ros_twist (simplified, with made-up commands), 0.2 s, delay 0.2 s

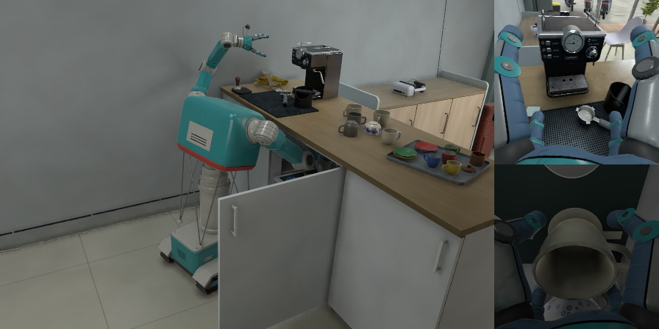R 606 -267 518, 0 0 -100, 86 50 0, 84, tips 0 -49 123, 49 0 123, 0 49 123, -49 0 123. L 492 162 1172, 87 -48 -14, -22 -62 75, 126, tips 0 73 123, 73 0 123, 0 -73 123, -73 0 123. Base. Camera -1297 -1606 1618, 62 65 -43, 73 -68 3

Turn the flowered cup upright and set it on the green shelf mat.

right_twist: {linear: {x: 0.002, y: -0.003, z: 0.008}, angular: {x: -0.01, y: -0.29, z: 0.00}}
right_gripper: {position: 0.085}
right_thumb: {thumb_x: 0.000, thumb_y: 0.000, thumb_z: 0.000}
right_index: {index_x: 0.000, index_y: 0.000, index_z: 0.000}
right_middle: {middle_x: 0.000, middle_y: 0.000, middle_z: 0.000}
right_ring: {ring_x: 0.000, ring_y: 0.000, ring_z: 0.000}
left_twist: {linear: {x: 0.000, y: 0.000, z: 0.000}, angular: {x: 0.00, y: 0.00, z: 0.00}}
left_gripper: {position: 0.126}
left_thumb: {thumb_x: 0.000, thumb_y: 0.000, thumb_z: 0.000}
left_index: {index_x: 0.000, index_y: 0.000, index_z: 0.000}
left_middle: {middle_x: 0.000, middle_y: 0.000, middle_z: 0.000}
left_ring: {ring_x: 0.000, ring_y: 0.000, ring_z: 0.000}
cmd_vel: {linear: {x: 0.000, y: 0.000}, angular: {z: 0.00}}
